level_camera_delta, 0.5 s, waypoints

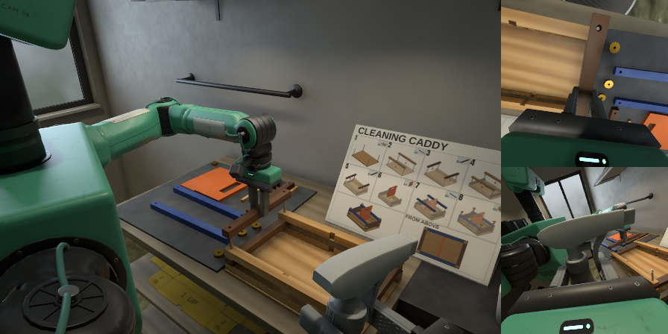R 69 272 257, -58 1 81, 80 17 57, 51. L 0 456 759, 0 100 -1, -75 0 67, 23. Base. Camera 585, -2 41 91, 100 5 0

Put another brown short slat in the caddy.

R500499500500500500495 L501503500501500500477 B500500500
